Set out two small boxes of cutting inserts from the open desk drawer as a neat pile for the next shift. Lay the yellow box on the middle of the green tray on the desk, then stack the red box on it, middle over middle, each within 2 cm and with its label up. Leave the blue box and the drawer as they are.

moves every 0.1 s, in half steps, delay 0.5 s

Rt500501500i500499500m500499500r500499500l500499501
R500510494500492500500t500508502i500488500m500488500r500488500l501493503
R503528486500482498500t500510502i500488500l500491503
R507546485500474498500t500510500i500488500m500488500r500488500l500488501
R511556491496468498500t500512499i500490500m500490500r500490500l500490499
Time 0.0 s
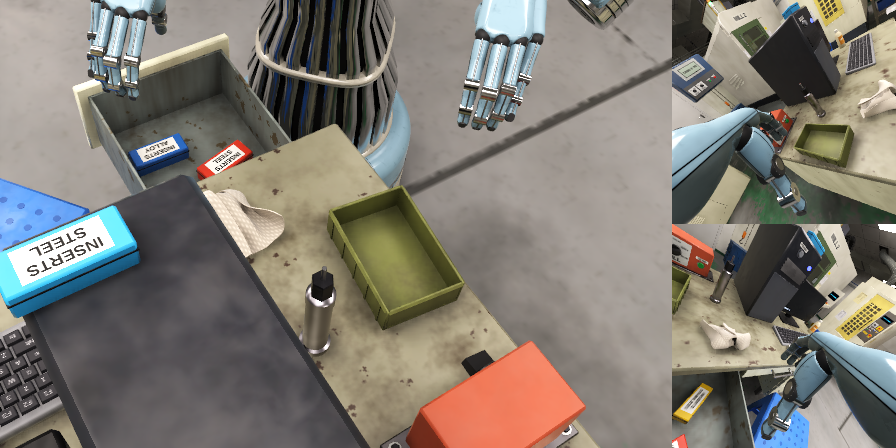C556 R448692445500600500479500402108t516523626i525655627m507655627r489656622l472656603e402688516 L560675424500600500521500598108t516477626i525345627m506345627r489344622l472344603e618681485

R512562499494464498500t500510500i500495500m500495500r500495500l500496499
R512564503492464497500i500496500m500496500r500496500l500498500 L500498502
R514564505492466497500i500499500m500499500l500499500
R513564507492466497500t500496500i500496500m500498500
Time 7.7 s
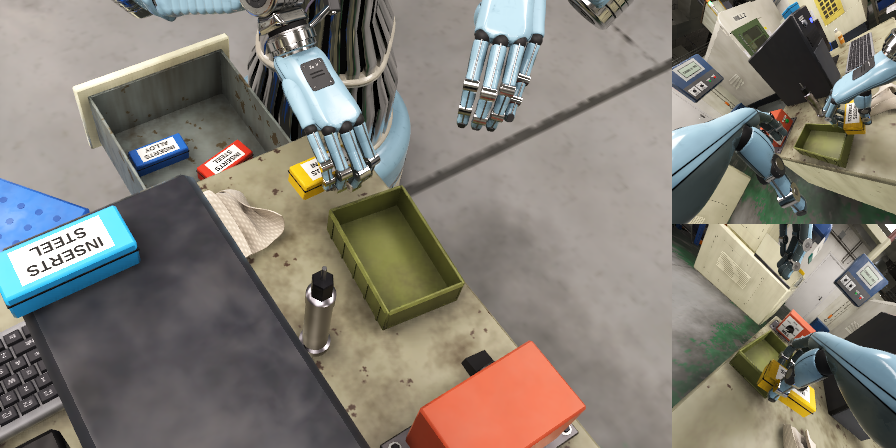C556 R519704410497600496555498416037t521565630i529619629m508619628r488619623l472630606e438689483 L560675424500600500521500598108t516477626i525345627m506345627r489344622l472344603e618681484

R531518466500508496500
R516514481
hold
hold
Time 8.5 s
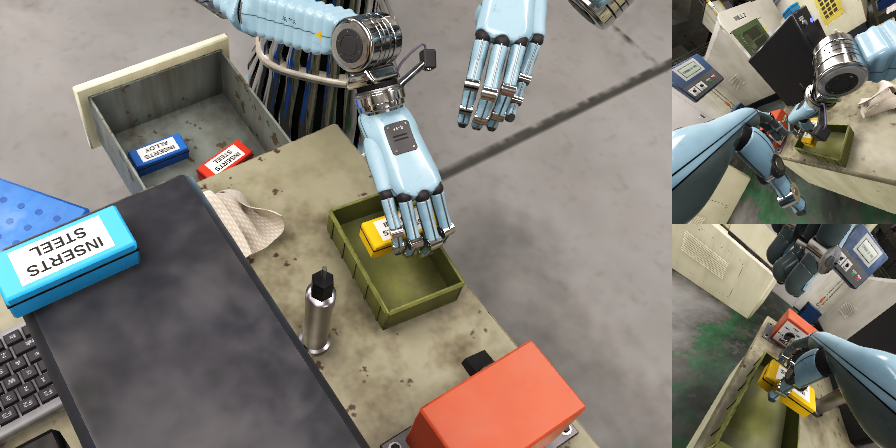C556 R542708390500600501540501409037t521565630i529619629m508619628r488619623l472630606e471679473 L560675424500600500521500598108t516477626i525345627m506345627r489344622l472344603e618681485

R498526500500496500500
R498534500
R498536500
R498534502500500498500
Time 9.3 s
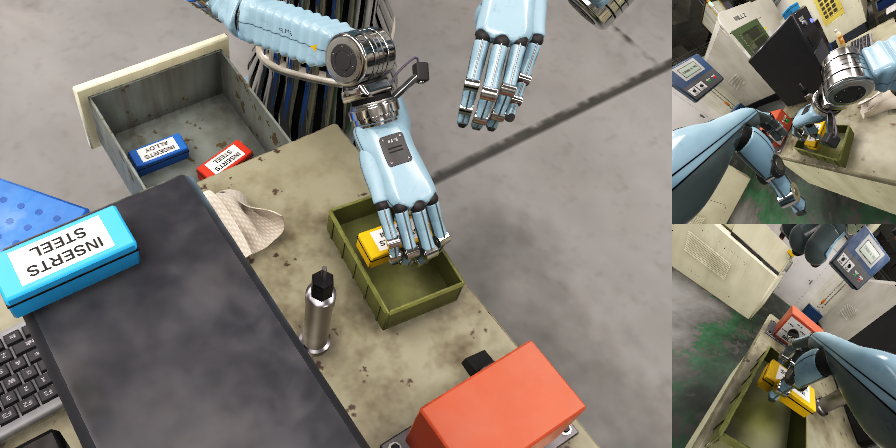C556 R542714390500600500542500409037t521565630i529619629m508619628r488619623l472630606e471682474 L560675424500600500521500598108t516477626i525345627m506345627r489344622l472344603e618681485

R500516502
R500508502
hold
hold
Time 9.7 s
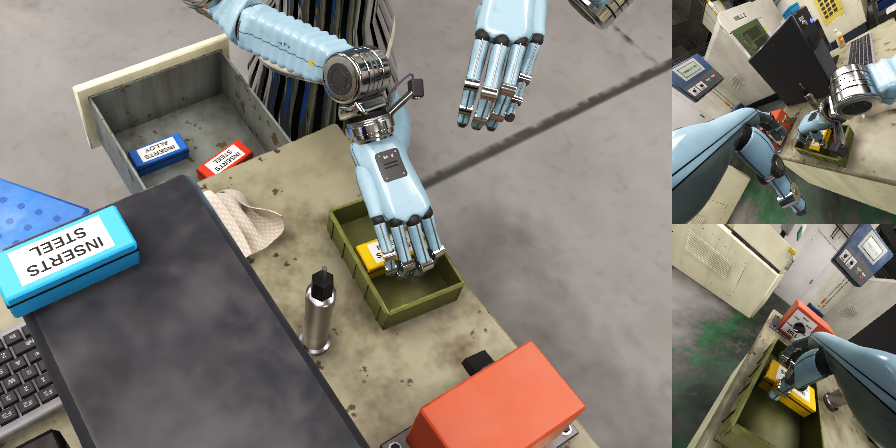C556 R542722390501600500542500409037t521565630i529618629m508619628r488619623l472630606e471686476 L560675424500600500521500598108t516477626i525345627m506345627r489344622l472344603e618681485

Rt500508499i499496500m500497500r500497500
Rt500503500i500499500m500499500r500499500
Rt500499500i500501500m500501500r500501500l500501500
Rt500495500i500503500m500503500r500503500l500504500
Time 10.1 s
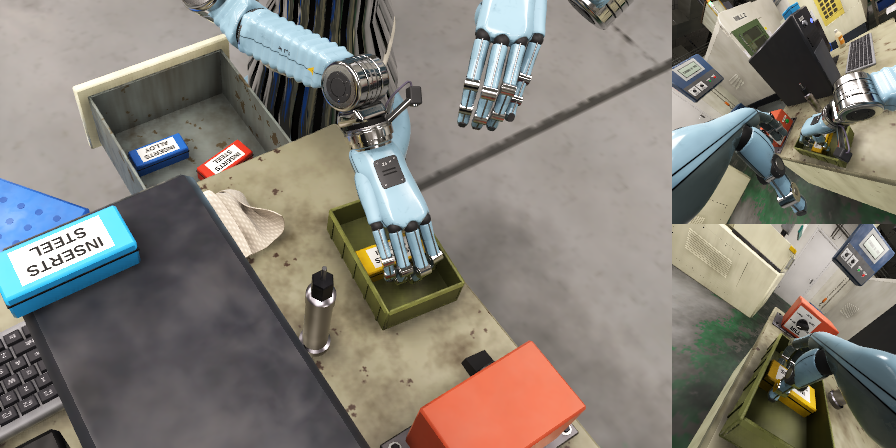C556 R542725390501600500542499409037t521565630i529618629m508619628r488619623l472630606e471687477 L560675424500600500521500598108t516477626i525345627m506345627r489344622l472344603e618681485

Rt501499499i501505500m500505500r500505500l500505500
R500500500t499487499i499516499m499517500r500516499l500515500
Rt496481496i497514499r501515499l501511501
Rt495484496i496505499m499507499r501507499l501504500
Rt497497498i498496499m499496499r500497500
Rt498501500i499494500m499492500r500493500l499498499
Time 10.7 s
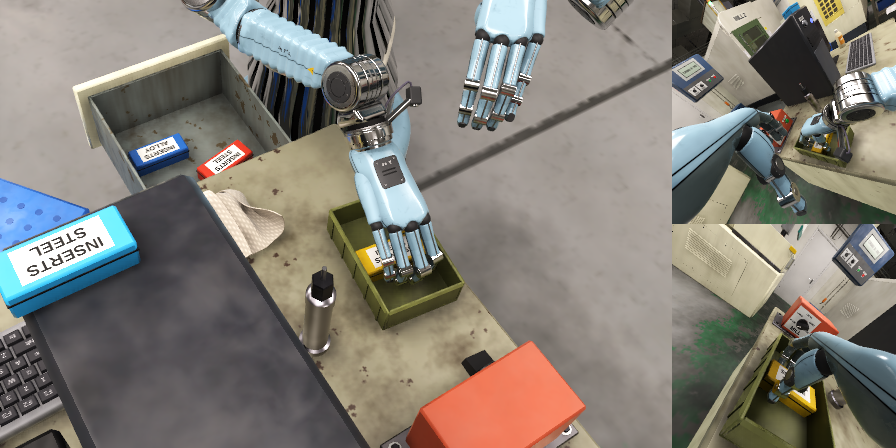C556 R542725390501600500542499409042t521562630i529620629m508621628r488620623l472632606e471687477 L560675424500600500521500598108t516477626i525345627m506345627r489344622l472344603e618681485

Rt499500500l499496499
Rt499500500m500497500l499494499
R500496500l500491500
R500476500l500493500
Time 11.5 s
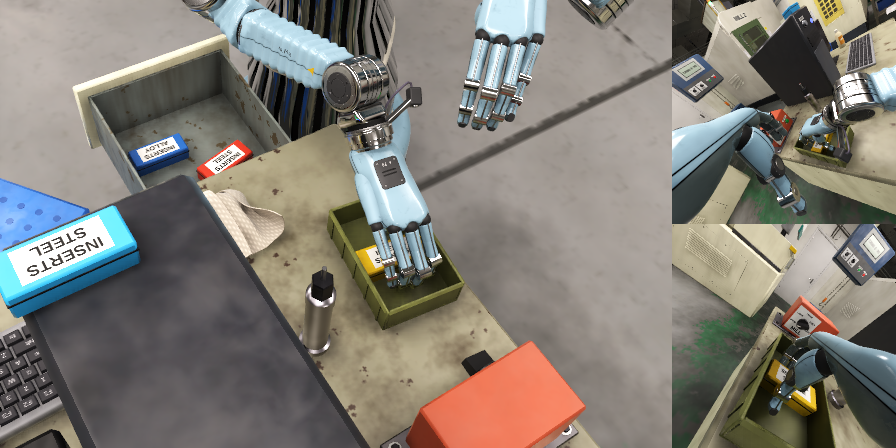C556 R542725390501600500542500409063t516549628i525628628m506628627r489629622l472638606e471687477 L560675424500600500521500598108t516477626i525345627m506345627r489344622l472344603e618681485

R434476573502492498500
R427496578502490496500
R425504580504490496500
R425512580504490498500
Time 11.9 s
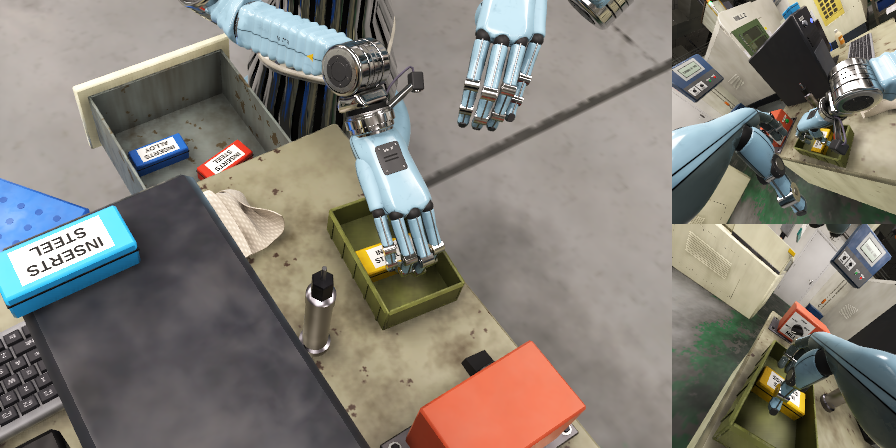C556 R541716391501600500543499409062t516550628i525628628m507628627r489629622l472632606e469685476 L561675424500600500521500598108t516477626i525345627m506345627r489344622l472344603e618681485

R427516580504490498500
R427518580504490496500
R427522580504490496500
R427524578504490496500
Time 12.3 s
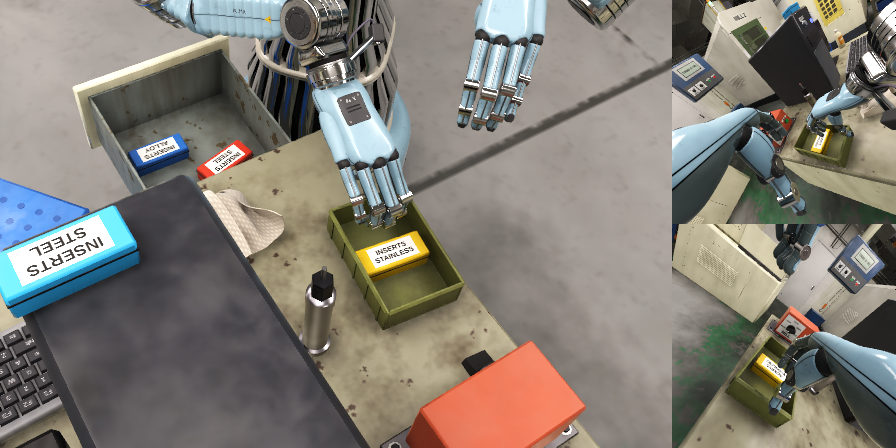C556 R528710405503600499547498412062t516550628i525628628m507628627r489629622l472631606e450691480 L560675424500600500521500598108t516477626i525345627m506345627r489344622l472344603e618681484

R427524578504490496500
R427526578504488498500
R427530578504488498500
R430538575504490496500
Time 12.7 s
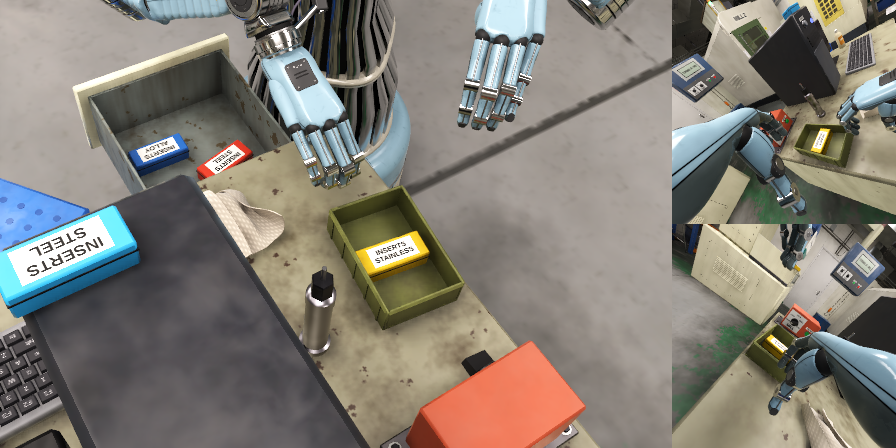C556 R512712423506600500553497415062t516550628i525628628m507628627r489629622l472631606e431698492 L560675424500600500521500598108t516477626i525345627m506345627r489344622l472344603e618681485

R432548569504490496500
R439564557506490498500
R446580546506490498500
R455592532506490498500
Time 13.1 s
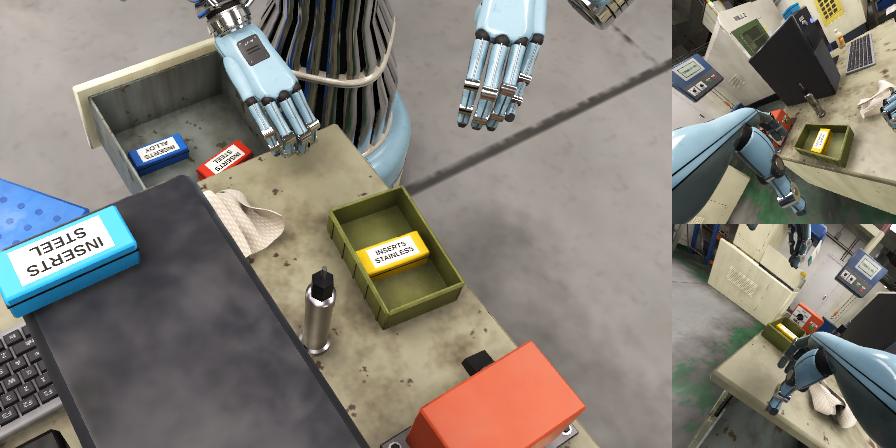C556 R497717439508600502559497420062t516550628i525628628m507628627r489629622l472631606e414701511 L560675424500600500521500598108t516477626i525345627m506345627r489344622l472344603e618681485

R464598523506490498500
R471596516506492498500
R475588512506492498500
R481572509504494500500
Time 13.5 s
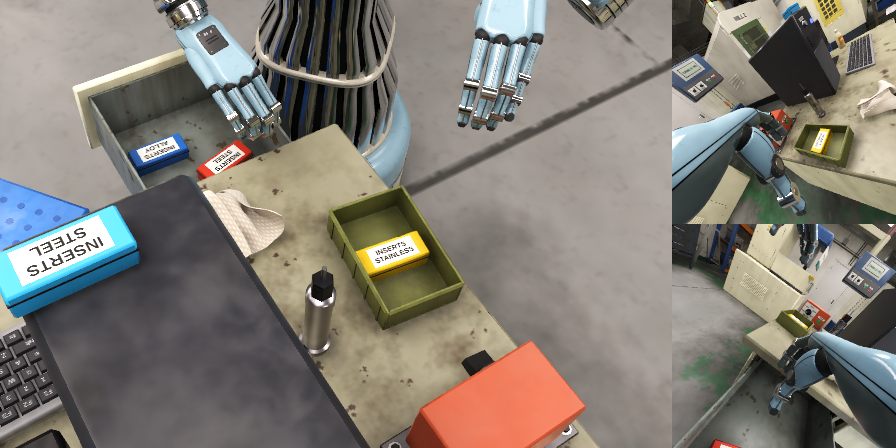C556 R482728454510599505565497424062t516550628i525628628m507628627r489629622l472631606e402699533 L560675424500600500521500598108t516477626i525345627m506345627r489344622l472344603e618681484

R488554505502496500500
R496530504
hold
hold
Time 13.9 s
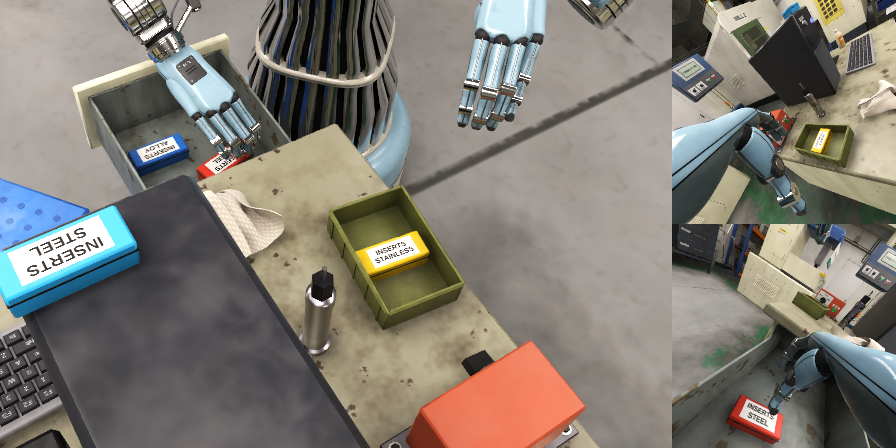C556 R474748460511599510571499429062t516550628i525628628m507628627r489629622l472631606e400699543 L560675424500600500521500598108t516477626i525345627m506345627r489344622l472344603e618681484

R500498500
hold
hold
R496522502
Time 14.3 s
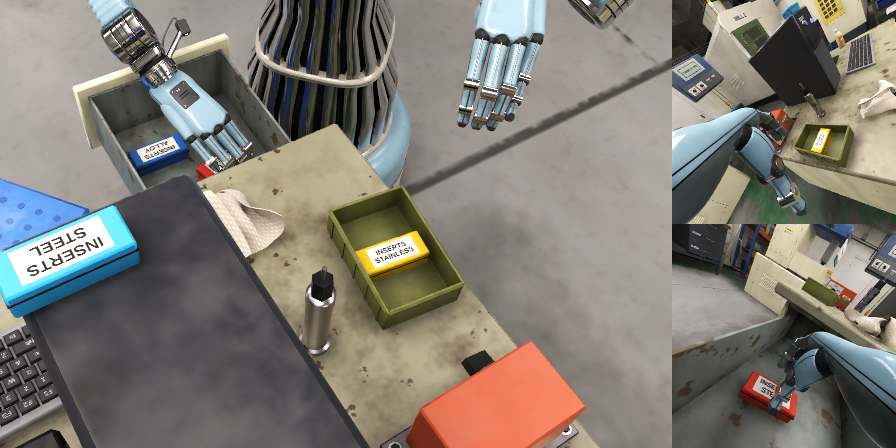C556 R471760461512599512573500432062t516550628i525628628m507628627r489629622l472631606e402702543 L560675424500600500521500598108t516477626i525345627m506345627r489344622l472344603e618681484

R494544502502498500500
R496546502
R498534500
R500520502
hold
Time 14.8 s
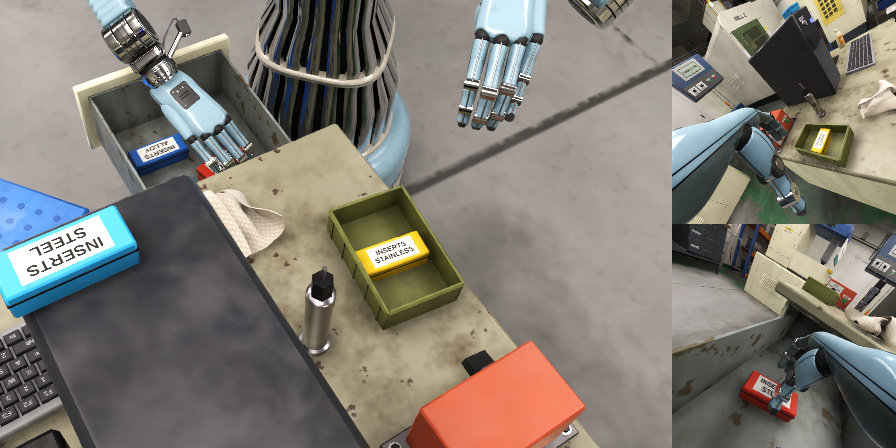C556 R471760461511599512573500432062t516550628i525628628m507628627r489629622l472631606e402702543 L560675424500600500521500598108t516477626i525345627m506345627r489344622l472344603e618681484

R500500500
hold
Rt501507500i500493500m500493500r500493500l501498500
Rt500499501i502492500m501492499
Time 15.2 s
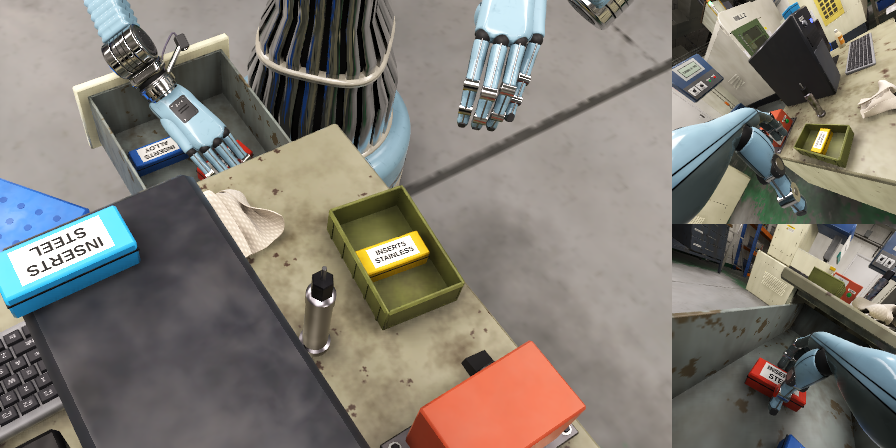C556 R470769461511598513574501432062t516550628i525628628m507628627r489629622l472631606e405705543 L560675424500600500521500598108t516477626i525345627m506345627r489344622l472344603e618681484

Rt502512500i502492500m501493500r499493500l500499500
Rt502512500i501492500m501494501r499493500
Rt502513500i501492500m500495501r500493499
Rt502513499i501492499m500494500r500493499
Rt501513499m500494500r500493499
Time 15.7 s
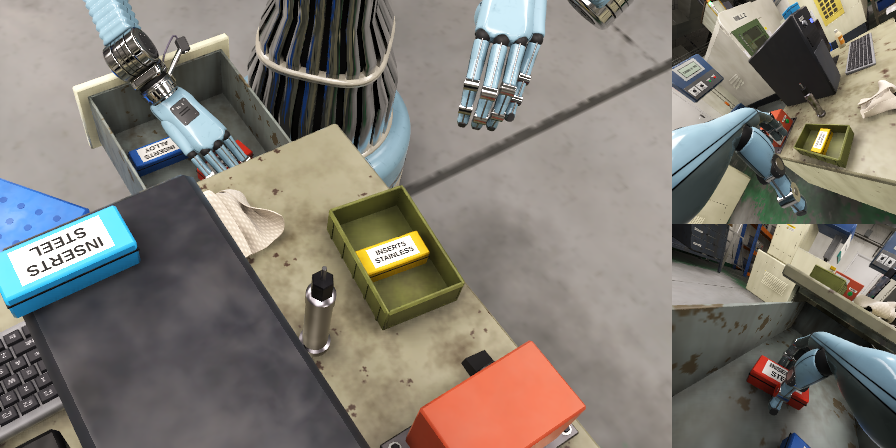C556 R471770461511598513574501432059t516551628i525626628m507626627r489627622l472631606e405706543 L560675424500600500521500598108t516477626i525345627m506345627r489344622l472344603e618681484

Ri500492499r500493499
Rt500512498
Rt500508498i500494499
hold
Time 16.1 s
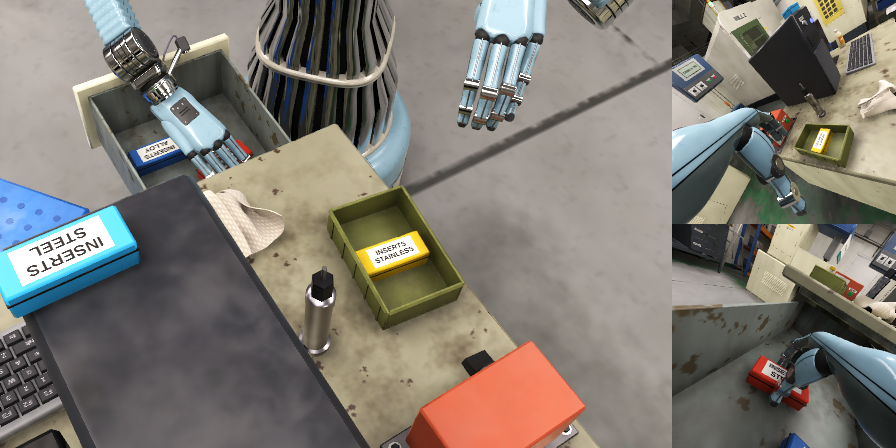C556 R471770461511598513574501432041t518561629i528618628m508619628r488618622l472630606e405706543 L560675424500600500521500598108t516477626i525345627m506345627r489344622l472344603e618681484

hold
R500480500
R502458500500502500500
R506430495498504500500
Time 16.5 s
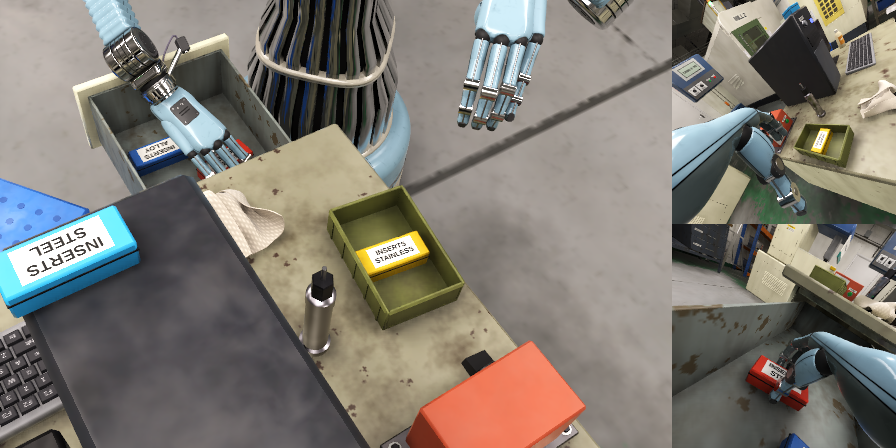C556 R471770461511598513574501432038t519564629i529618628m508618628r488617622l472630606e405706543 L560675424500600500521500598108t516477626i525345627m506345627r489344622l472344603e618681484

R513412491498504500500
R519400488498506500500
R525398484498508500500
R532398481498510498500
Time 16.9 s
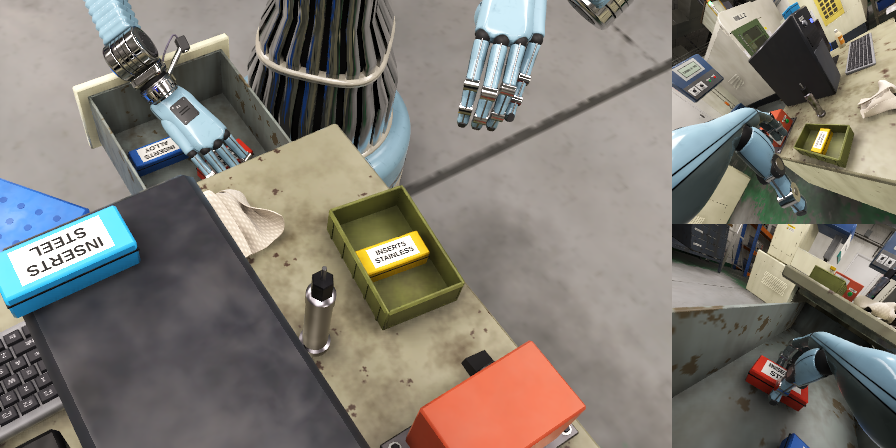C556 R470769461511598513574501432040t519562628i529618628m508618628r488616622l472630606e404705543 L560675424500600500521500598108t516477626i525345627m506345627r489344622l472344603e618681484

R536402477498510498500
R545410466498510500500
R554418456498510500500
R561430445498510500500
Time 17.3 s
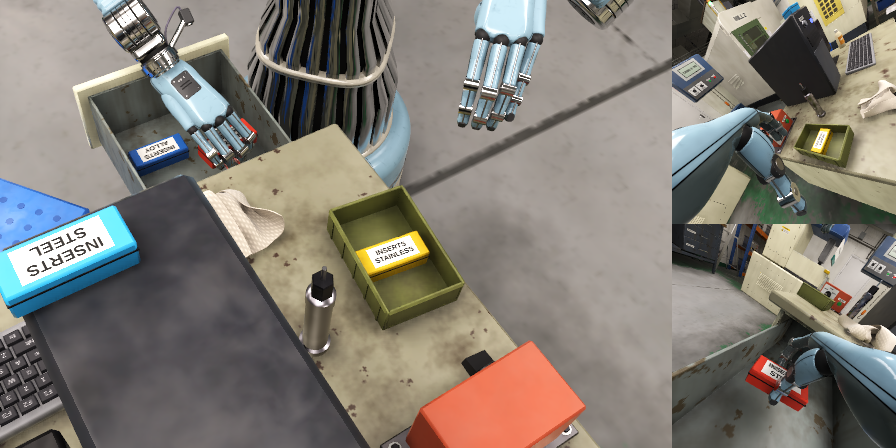C556 R473751460511599511571500430040t519562628i529618628m508617628r488616622l472630606e400699542 L560675424500600500521500598108t516477626i525345627m506345627r489344622l472344603e618681484

R563442437498508500500
R566454429500508498500
R568460425500508498500
R566464423500508500500
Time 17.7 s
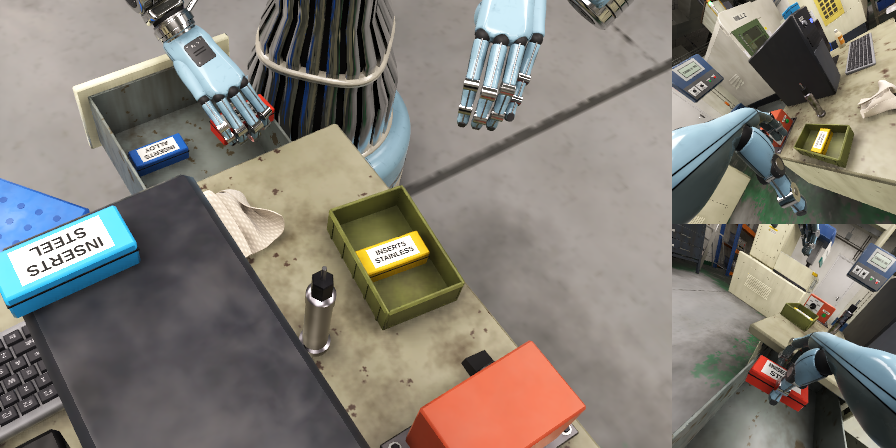C556 R481730454512599509565499424040t519562628i530618628m508617628r488616622l472630606e401697533 L560675424500600500521500598108t516477626i525345627m506345627r489344622l472344603e618681484

R566466423498510500500
R567468421498510498500
R567470421500508498500
R567474421500508500500
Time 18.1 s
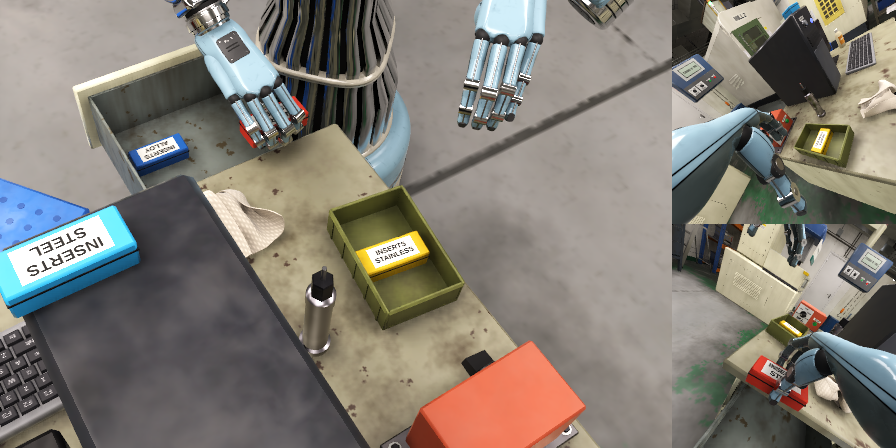C556 R495717440513599508560499420040t519562628i530618628m508617628r488616622l472630606e411698512 L560675424500600500521500598108t516477626i525345627m506345627r489344622l472344603e618681484

R567478419498510500500
R567486417498510500500
R565492417498510500500
R558500422498510498500
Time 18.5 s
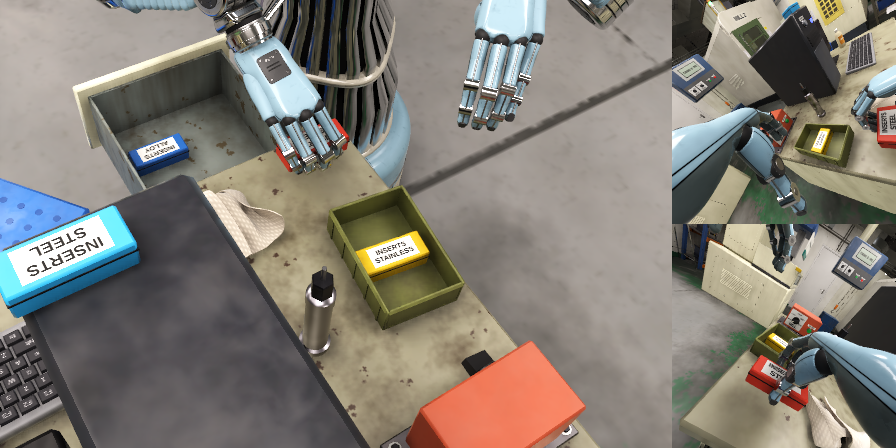C556 R509710423514599508554499416040t519562628i530618628m508617628r488616622l472630606e427695493 L560675424500600500521500598108t516477626i525345627m506345627r489344622l472344603e618681484

R550508430498508498500
R537514443498506500500
R525514458498506500500
R510510477
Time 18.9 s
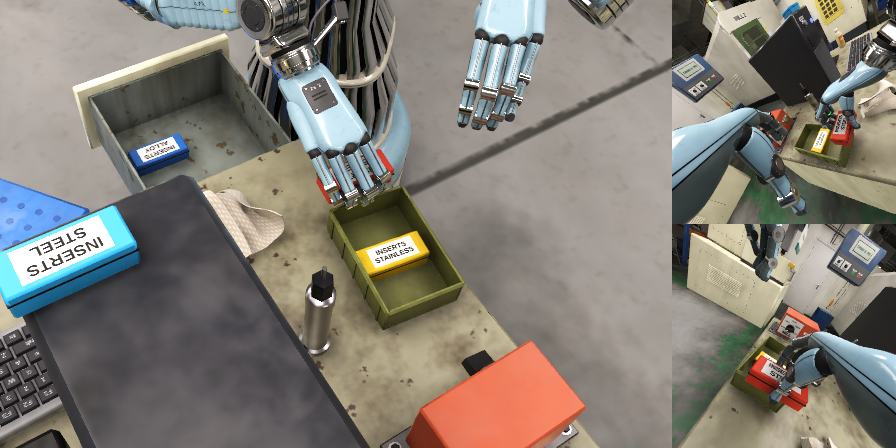C556 R524705405514599509549501413040t519562628i530618628m508617628r488616622l472630606e445687479 L560675424500600500521500598108t516477626i525345627m506345627r489344622l472344603e618681484

hold
hold
R498500500
R500502500
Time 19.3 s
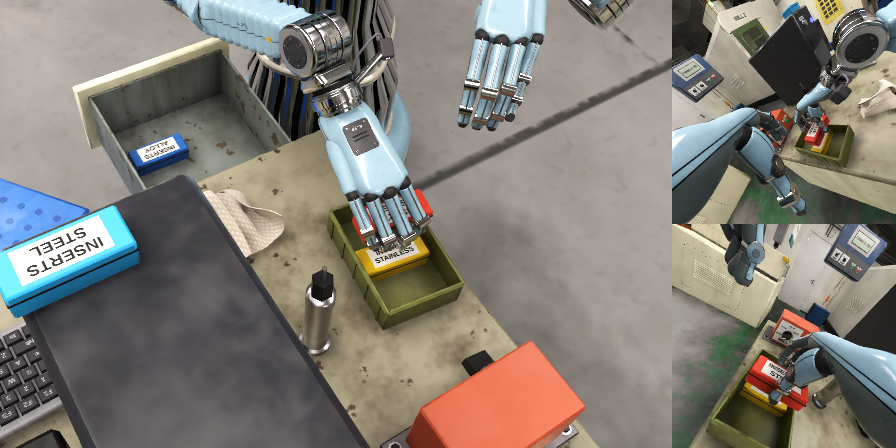C556 R536706391515598509544502410040t519562628i530618628m508617628r488616622l472630606e462680473 L560675424500600500521500598108t516477626i525345627m506345627r489344622l472344603e618681484

R500516500498498500500
R500528498500496500500
R500534500500496500500
R500532500
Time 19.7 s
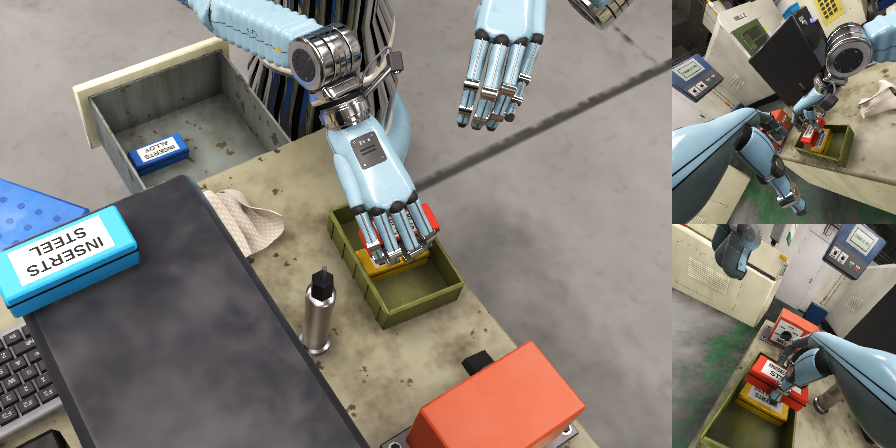C556 R537707388515599508543501410040t519562628i530618628m508617628r488616622l472630606e465679473 L560675424500600500521500598108t516477626i525345627m506345627r489344622l472344603e618681484

R498528502
R498520502
hold
hold
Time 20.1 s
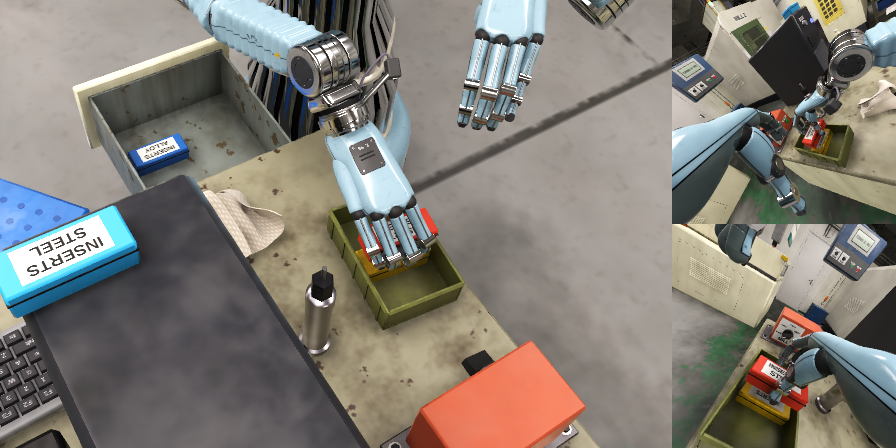C556 R537711387515599508544501410040t519562628i530618628m508617628r488616622l472630606e465680473 L560675424500600500521500598108t516477626i525345627m506345627r489344622l472344603e618681484

hold
R500504500502500500500t500508499i500495499m500496499r500495499
Rt500503500i500498500m500499500r500498500
Rt500499499i500501500m500501500r500501500l500501500
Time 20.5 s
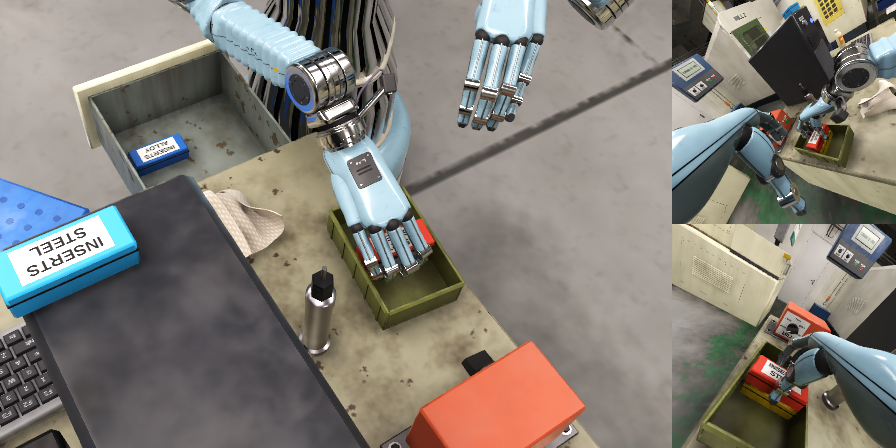C556 R537717387515599508545500411040t519562628i530618628m508617628r488616622l472630606e465683474 L560675424500600500521500598108t516477626i525345627m506345627r489344622l472344603e618681484

Rt500497499i500503500m500503500r500503500l500504500
Rt500496499i500505500m500505500r500505500l500505500
Rt498484499i499516499m499513500r500515500l500515500
Rt498481499i497517499m499517499r500517500l500519498
Rt497481499i496509500m499510499r501511500l501508500
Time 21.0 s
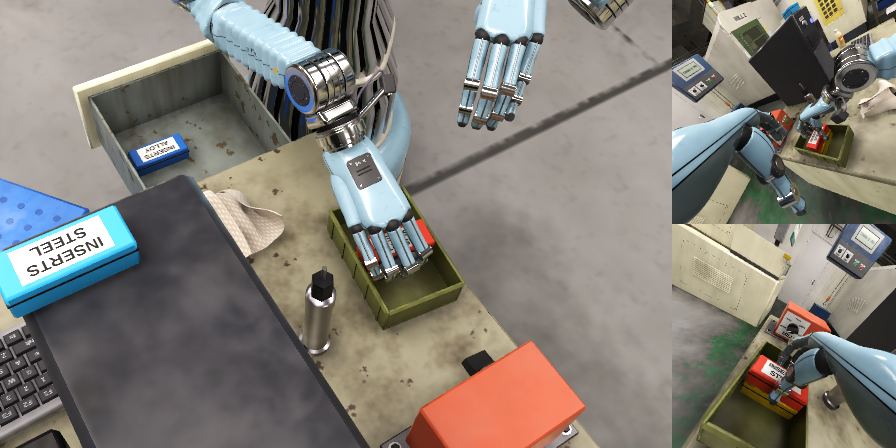C556 R537717387515599508545500411041t519561629i530618628m508618628r488616622l472630606e466683474 L560675424500600500521500598108t516477626i525345627m506345627r489344622l472344603e618681484

Rt498494499i497501500l501497500
Rt499501500l500491501
Ri499499500l500492500
Rt500502500
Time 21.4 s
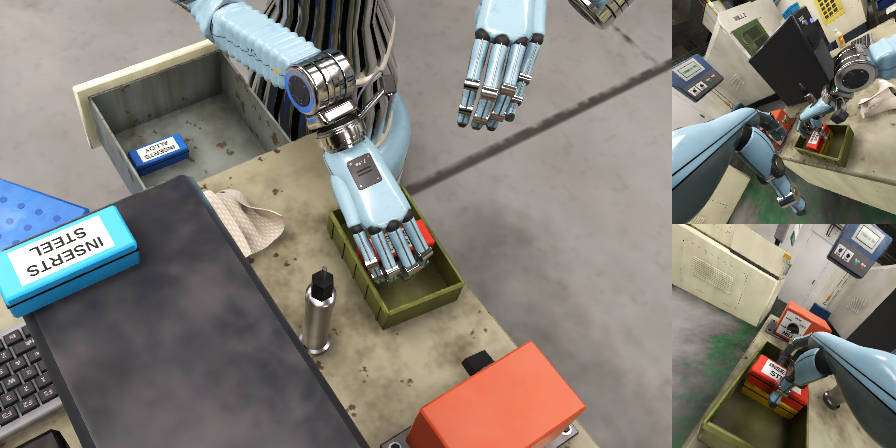C556 R537717387515599508545501411055t519554628i530626628m508625628r488624623l472639607e466683474 L560675424500600500521500598108t516477626i525345627m506345627r489344622l472344603e618681484

R500496500
R500482500
R498464504
R491450517
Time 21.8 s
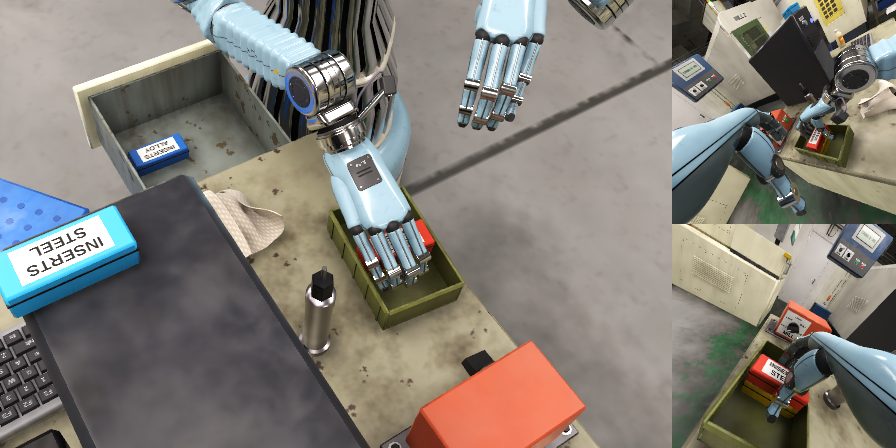C556 R537718387515599509545501411078t516541627i526635627m507635627r489635623l473643606e466683474 L560675424500600500521500598108t516477626i525345627m506345627r489344622l472344603e618681484

R483442533
R478444552
R471452564e443506509
R470460568e445506512
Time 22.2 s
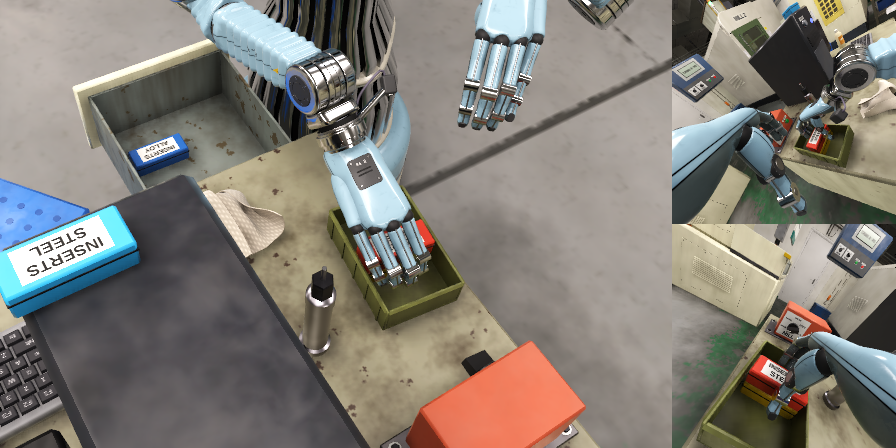C556 R537716387515599509545501411075t517543628i525635627m507635627r489635623l473639606e466682474 L560675424500600500521500598108t516477626i525345627m506345627r489344622l472344603e618681484

R473464564
R476470554
R480476543
R490486525
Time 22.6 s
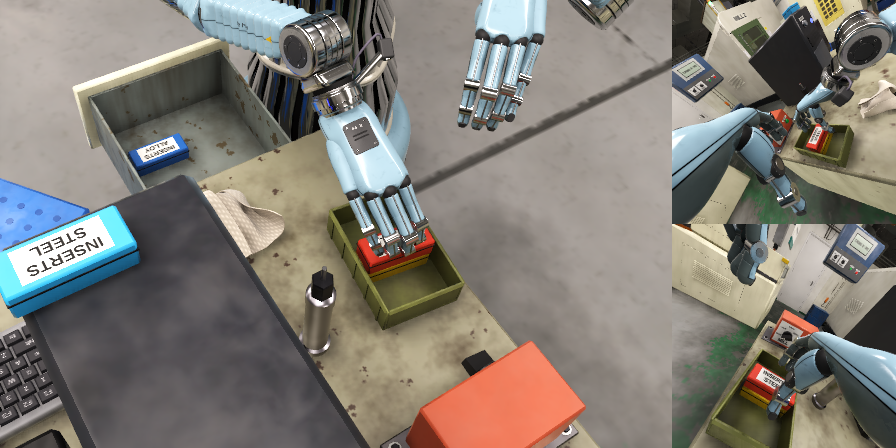C556 R534705394515599508544500410075t517543628i525635627m507635627r489635623l473639606e459682474 L560675424500600500521500598108t516477626i525345627m506345627r489344622l472344603e618681484

hold
R500500502
hold
hold
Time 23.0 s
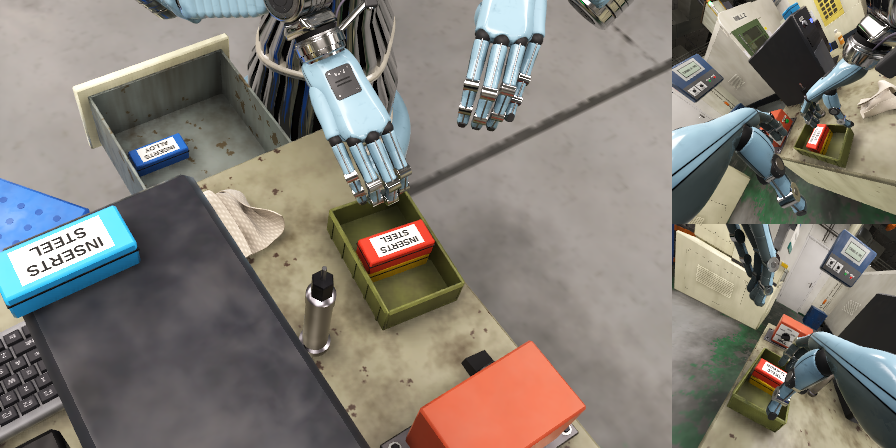C556 R528697407515599507544500410075t517543628i525635627m507635627r489635623l473639606e448684477 L560675424500600500521500598108t516477626i525345627m506345627r489344622l472344603e618681485

hold
hold
hold
hold
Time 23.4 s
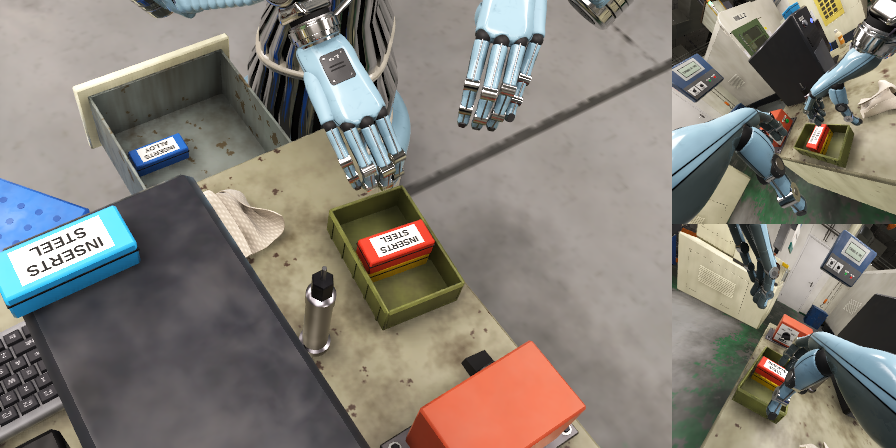C556 R527695410515599508545501411075t517543628i525635627m507635627r489635623l473639606e446684477 L560675424500600500521500598108t516477626i525345627m506345627r489344622l472344603e618681485

hold
hold
hold
hold
